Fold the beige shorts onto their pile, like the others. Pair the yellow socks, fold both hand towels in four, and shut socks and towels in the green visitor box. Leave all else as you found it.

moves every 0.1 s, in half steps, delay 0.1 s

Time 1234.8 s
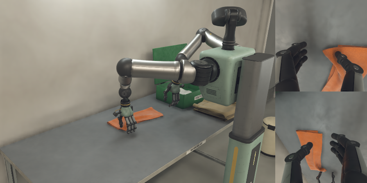C519 R557670686477596517562528427070t500457649i523556650m500545650r477555650e615561720 L485693629504600496436505576079t500549645i523452647m500453647r477453647e488581570

Rt500467496i500545480m500529496r500546480
Rt500482496r500522486
Rt500490497i500512491r500510492
Rr500506495
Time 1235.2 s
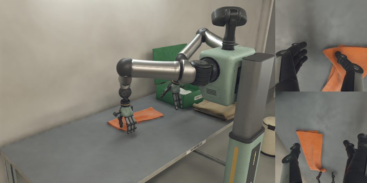C519 R557670686477596517562528427126t500427646i523600631m500573647r477597634e615561720 L485693629504600496436505576079t500549645i523452647m500453647r477453647e488581570

Rt500499499i500503498m500499500r500505495
R501500499501494499500t500501500m500497501
R500500500500486497500t500506502i500497503m500489503r500499500
R500500500500480497500t500502500i500499500m500498500r500503497
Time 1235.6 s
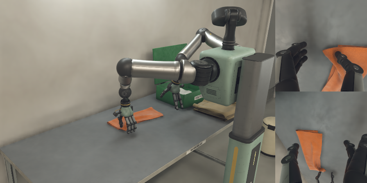C519 R557670686478596516566527430125t500427646i523602629m500570648r477598633e615561720 L485693629504600496436505576079t500549645i523452647m500453647r477453647e488581570

R499502501501478496500t500503499m500498499
R496504502501476496500t500502499m500500498e497498497
R493504499500474494500t500503499i500503497m500498499
R493504499500474494500t500503499m500497499
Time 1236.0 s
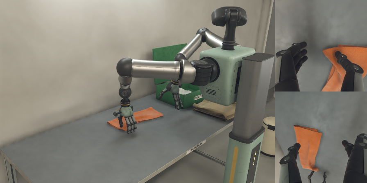C519 R556671686479597513578525443118t500431645i523598633m500566647r477599633e615561720 L485693629504600496436505576079t500549645i523452647m500453647r477453647e488581570

R493506499500472494500t500504500m500496500
R491508497500470494500t500504500m500496500
R490508499501468493500t500505500m500495500
R490508499501466493500t500503500m500495500
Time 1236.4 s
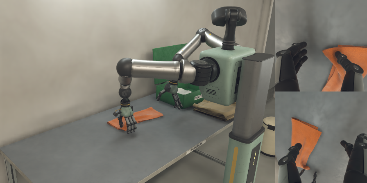C519 R553673686482598509590520462109t500435645i523599633m500562647r477599632e614561720 L485693629504600496436505576079t500549645i523452647m500453647r477453647e488581570

R489508498500466494500t500504500m500495500
R489510498500466494500t500506500m500495500
R490512499501466493500t500509500m500495500
R489512498501466493500t500509500m500495500
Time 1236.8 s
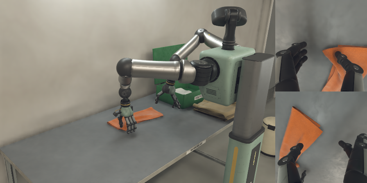C519 R551676685485599505598515487097t500441645i523599633m500556647r477599632e611562718 L485693629504600496436505576079t500549645i523452647m500453647r477453647e488581570

R489510498500466494500t500508500m500495500e478502485 L503498500501500501500t500498500i500501500m500502500r500501500
R487510499500466494500t500507500m500495500e480498484 Lt500497500m500501500
R489512498501466493500t500506499m500495500 L503498500501498501500t500492500i500503500m500503500r500503500e500496503
R490512499501468493500t500506499m500495500 L501498501503498503500t500497500
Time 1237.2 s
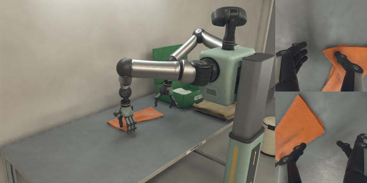C519 R548679685490599502599510512083t500449645i523599633m500550647r477599632e607562715 L485693629503600497435504576075t500547645i523453647m500454647r477453647e488581570

R490512499500468494500t500506500m500495500 L500500503502498504500t500497500i500505500m500505500r500505500
R490512499500470494500t500505500m500495500 L500502503502498504500t500498500i500505500m500505500r500505500
R490512499501470496500t500501500m500495500 L500500506504498504500t500497500i500505500m500505500r500505500
R491512497501472496500t500503500m500495500 L500500506504498504500t500496500i500505500m500505500r500505500
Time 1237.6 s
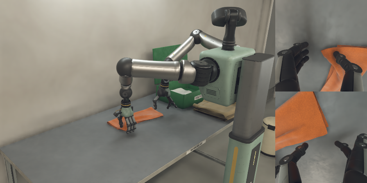C519 R545682684494600500594505535073t500454645i523599633m500545646r477599632e602563711 L485694630501600499434501575067t500543645i523458647m500459647r477459647e488581569

R494512497500474494500m500495500 L499502504504498504500t500496500i500505500m500505500r500505500
R496512499501476496500t500506500m500495500 L500502506504500504500t500495500i500505500m500505500r500505500
R496512499501478496500m500495500e483516489 L500500506504500504500t500495500i500505500m500505500r500505500
R496512499501482496500m500495500e487524496 L500500506504498504500t500495500i500505500m500505500r500505500
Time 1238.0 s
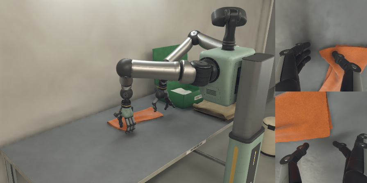C519 R543684684498600500586501551063t500458645i523599633m500539647r477599632e598565708 L484695632498600502434497575057t500539645i523464647m500464647r477464647e488581568

R499512499500484497500t500505500m500495500e490526499 L500502506503498503500t500495500i500505500m500505500r500505500
R500514500500490500500t500505500m500495500e493520499 L499502504503498503500t500495500i500505500m500505500r500505500
R501514501500496500500t500505500m500495500e491514495 L500500503503498503500t500495500i500505500m500505500r500505500
R503516500t500505500m500495500 L501498501503500503500t500495500i500505500m500505500r500505500
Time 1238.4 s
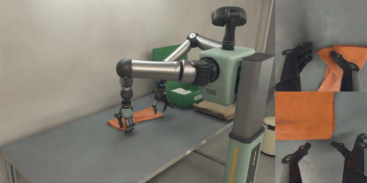C519 R542688684500600500581500558053t500463645i523599633m500534647r477599632e597569708 L483695633496600505432494573047t500534645i523469647m500469647r477469647e488582568

R501516499t500505500m500495500 L501498501503500503500t500498500i500501500m500501500r500501500
R501516499t500505500 L501498501t500492498i500504499m500504499r500504499
R501514499t500502500m500497500 Lt500498500i500502500m500501500r500501500
R501510499t500507499i500502498m500490498r500502498 Lt500496499m500502499r500502499
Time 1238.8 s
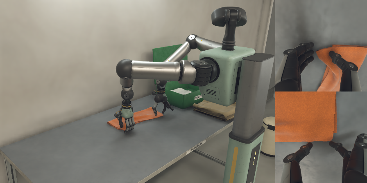C519 R542691684500600500581500558044t500467645i523599633m500529647r477599632e596571708 L483695633494600506432492573038t500529645i523473646m500473646r477473646e488582567

R503506500t500503500i500504496m500498500r500504497 Lt500500501m500500501r500501500
R503502500t500504499i500504497m500496499 Lr500501500
Rt500501500i500502498m500503501r500503498 Lr500499500
Ri500504496r500504496 Lr500499500
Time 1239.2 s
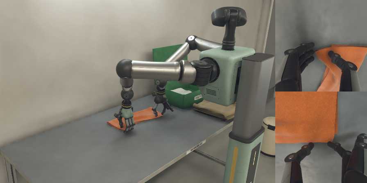C519 R542693684500600500581500558036t500471645i523600632m500525646r477600631e596572708 L483695633494600506432492573039t500529645i523473647m500473647r477474646e488582567

Rr500502498
Lt500499499m500500499
hold
hold
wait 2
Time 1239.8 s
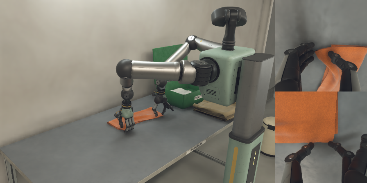C519 R542692684500600500581500558038t500471645i523602629m500527647r477602629e596572708 L483695633494600506432492573038t500528645i523473647m500473646r477473646e488582567

R503500503
R503502503 L504498501
R501506501 L506500503
R501508501 L506500503t500501500
R503510503 L506500503
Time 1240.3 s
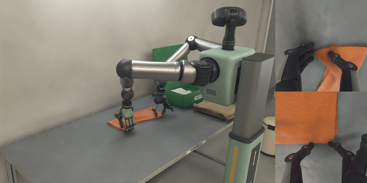C519 R542694684500600500581500558038t500471645i523602629m500527647r477602629e595573708 L483696633494600506432492573038t500528645i523473647m500473646r477473646e488582568

R503508503e499518501 L506500503
R503506500e503524508 Lt500500501
R501504501e502520504 L504500501
Re500514503 L504500501
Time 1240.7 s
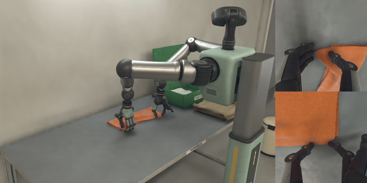C519 R542695684500600500581500558038t500471645i523602629m500527647r477602629e596576709 L484696634494600506432492573038t500529645i523474647m500473646r477473646e488582568

R503502500
Li500499500
hold
hold
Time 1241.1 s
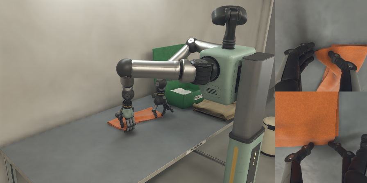C519 R542695684500600500581500558038t500471645i523602629m500527646r477602629e596577709 L484696634494600506433492573038t500529645i523473646m500473646r477473646e488582569

hold
R503502500 L503502500
Rt500500501 Lt500500499
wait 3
L501504499
hold
R503504500 L501502499m500500501r500500501
Rm500501501
Lt500499501
hold
hold
Rt500500499
Rt500501500m500500501 Lt500499500m500501500r500501500
Rt500502500m500498500 Lt500498500
R503502500t500507499i500498502m500490498r500498502 L501502501t500493498i500503499m500504499r500504499
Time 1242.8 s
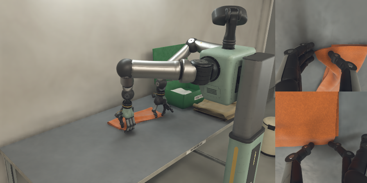C519 R542695684500600500581500558038t500472645i523602629m500527647r477602629e596577709 L484696634495600506432492573038t500529645i523473647m500473647r477473647e488582569

Rt500513496i500495504m500482494r500494505 L500502503t500487497i500506499m500506499r500506499
Rt500516495i500494505m500477492 L500502503t500484495i500508498m500508498r500508498
R503502500t500515495i500494505m500482493r500494505 L500502500t500486496i500508499m500507499r500507499
Rt500511497i500494505m500488496r500494505 L500502500t500489497i500507499m500507499r500507499
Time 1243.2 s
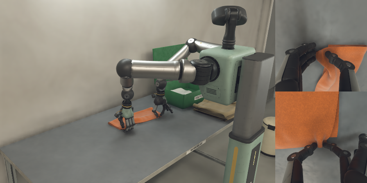C519 R542696684500600500581500558005t500485641i523597633m500507640r477597634e596577709 L483696635494600506432492573018t500516642i523480645m500480645r477480645e488582569

Rt500509498i500493505m500492498r500493505 L501500501t500493498i500506499m500506499r500506499
R501500499t500507499i500493504m500494499r500493505 L500500503t500494498i500505499m500505499r500505499
R501502499t500508498i500493504m500491497 Lt500495499i500504499m500505499r500505499
Rt500509498i500493504r500495503 L500502503i500503500
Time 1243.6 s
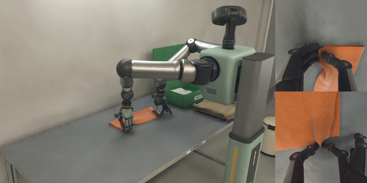C519 R542696684500600500581500558003t500487642i523589639m500507642r477590639e596578709 L483696635494600506432492573005t500509640i523486644m500486644r477486644e488582570

R503502500t500509497i500493504m500489496 L500502503t500496500i500503500m500504500r500503500
R503504500t500509497i500494503r500496502 L500500503i500503500r500503500
Rt500510497i500494503m500488496r500496502 L499502504t500497500m500505500
Ri500495503r500496502 Lt500496499i500503500m500506499r500503500
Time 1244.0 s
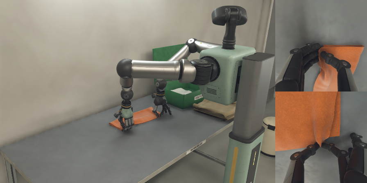C519 R542696684500600500581500558002t500488643i523582643m500507642r477585642e596578709 L482696635494600506432492573003t500507640i523489644m500486645r477489644e488583570

R503504500t500510496m500487495r500496502 L499502504t500495499r500503500
Rt500511496r500496502 L499502504i500502500
Ri500498501 L499502504i500502500m500507499r500503500
R503504500r500497501 L499502504t500495498i500502500m500508498r500503499
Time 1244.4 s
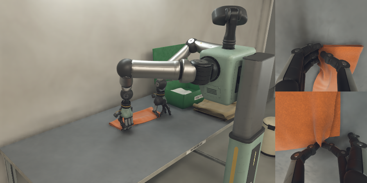C519 R541696684500600500581501558002t500488643i523578645m500508643r477581644e596578709 L482696636494600506432492573003t500506641i523491644m500486646r477491645e488583571

Rm500486495 Lt500494498i500502500r500503499
R503504500m500486494 Lm500509498r500503499
Rr500499500
Rt500511495m500485494 Li500501500r500503499
R503502500 L501502501t500493497
hold
R503504500
Rt500512495 Li500501499m500510497
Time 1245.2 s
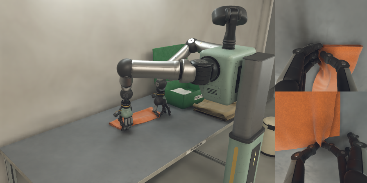C519 R542696684500600500581500558002t500488643i523578645m500507643r477578645e596577709 L482696636494600506433492573002t500506641i523494644m500486646r477493644e488582571

hold
Li500501500
hold
R503500500 L501500501
R503496500 L499496501
R500490500 L499488501r500503499
R499484501 L500482503
R499476504 L502476504
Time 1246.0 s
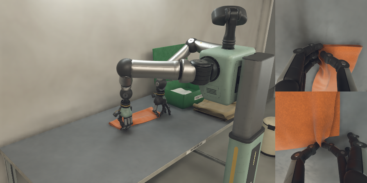C519 R541695684500600500581500558002t500487644i523578645m500507643r477578645e596576709 L481695637495600506432492573003t500506642i523494644m500486646r477494644e488581571

R500472506m500485493 L500474506i500501500
R497470509 L496470510
R493468513 L493468513t500492497
R491466516 L493468513
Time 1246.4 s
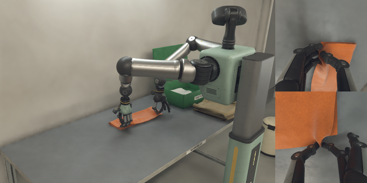C519 R540689686500600500581500558002t500487644i523578645m500507643r477578645e597572710 L480689638494600506432492573003t500506642i523495644m500486646r477494644e488579571

R492466514 L493470513
R495472511 L493474510m500511497r500502500
R496480507 L496480507i500501500
R499490504 L500488503t500492496
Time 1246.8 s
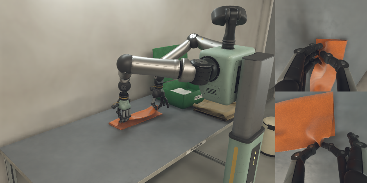C519 R538683689500600500581500558002t500487644i523578645m500507643r477578645e598569710 L478684641494600506432492573002t500506642i523495644m500486647r477494644e488576572

L501494501t500491496m500512496r500503499
R503498500
hold
Li500501500
R501496501 L501496501
R497488506 L497490506
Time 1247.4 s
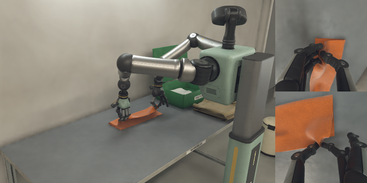C519 R538682689500600500581500558002t500487644i523578645m500507643r477578645e598568709 L478683641494600506432492573002t500506643i523496644m500486647r477495644e488576572

R492478512 L492482512
R485466522 L484474517m500513496r500503499
R480458530 L478468523
R477454533 L473464529
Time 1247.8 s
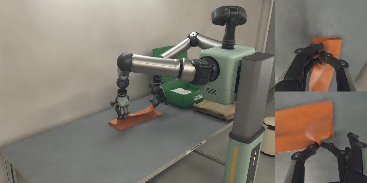C519 R535676693500600500581500558002t500487644i523578645m500507643r477578645e598565709 L475679644494600506432492573002t500506643i523497644m500486647r477496644e489574575

R474456533 L471466531t500490495
R474462533 L473470529
R477470533 L474478528
R480480530 L477486528
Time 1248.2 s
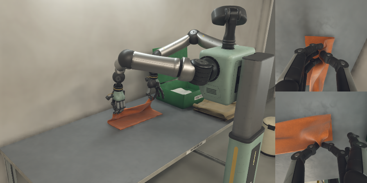C519 R529668700500600500581500558002t500487644i523578645m500507643r477578645e597562706 L468673651495600506432492573002t500506643i523497644m500486648r477496644e490572581

R480488530501498501500 L478492529497500500500
R480492530501496501500 L477496530496502499500
R478492532 L477496530i500501500
R478492532501496501500e477530481 L477496530499502499500
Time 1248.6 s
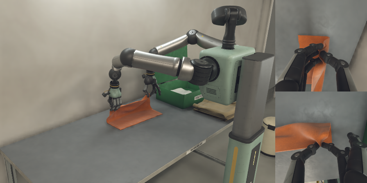C519 R523666706500600500580500560002t500487644i523578645m500507643r477578645e594563703 L462671657496600504433494574002t500506643i523497644m500486648r477496644e492573591

R480492530e477534481 L478496529497502497500
R484494529500496500500e475526477 L480496528497502497500
R484492529500496500500e474526475 L481494526497502497500
R487496523e475530477 L485498522496502499500
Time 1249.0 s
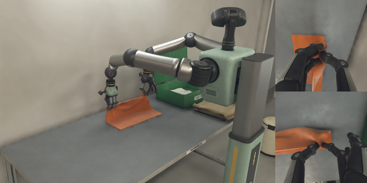C519 R518664713500600500579500562002t500487644i523578645m500507643r477578645e590568699 L457671663498600502434497575002t500506643i523498644m500486648r477496644e497576603

R489496517501496501500e478528479 L489496520497502500500
R496498513e481520479 L495498511497502500500
R499498507 L497496506
L501498501499500499500
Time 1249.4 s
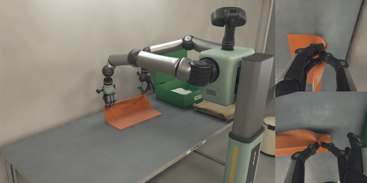C519 R515664717500600500577500563002t500487644i523578645m500507643r477578645e587571697 L454671667499600500435499576002t500506643i523498644m500486648r477496644e502578611

hold
hold
hold
hold
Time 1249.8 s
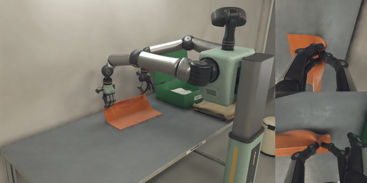C519 R515664717500600501577500563002t500487644i523578645m500507643r477578645e587571697 L453671668500600500435500576002t500506643i523498644m500486648r477496644e503579613

hold
R507498498 L507498496
hold
hold
hold
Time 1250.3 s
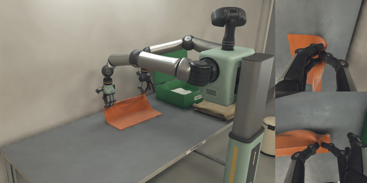C519 R515664717500600501577500563002t500487644i523578645m500507643r477578645e587571697 L454671668500600500435500576002t500506643i523498644m500486648r477496644e502579612

hold
hold
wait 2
R510500493 L510498490
R515504487 L515500484
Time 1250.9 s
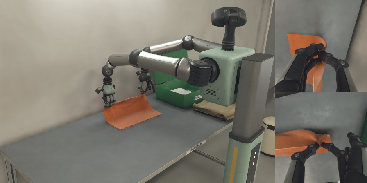C519 R515664717500600501577500563002t500487644i523578645m500507643r477578645e588570698 L454671667500600500435500576002t500506643i523498644m500486648r477496644e502579611

R522506480 L522500477
R526506472 L527502471
R531508466 L530504465
R533512462499500499500 L531506464
